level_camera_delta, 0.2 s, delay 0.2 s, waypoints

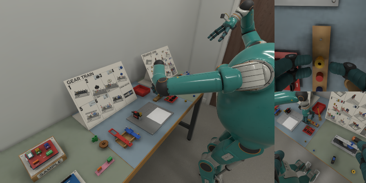R 524 183 996, -63 78 -4, 6 9 99, 126, tips 0 -75 146, 12 74 147, -12 74 147. L 156 564 893, 6 100 -5, -74 8 67, 26, tips 0 22 129, 12 -21 130, -12 -21 131. Base. Camera 589, -1 51 86, 100 2 0

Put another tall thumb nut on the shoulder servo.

R500500500500500500500 L501501500499500501486t500493500i500508500m500508500 B500500500
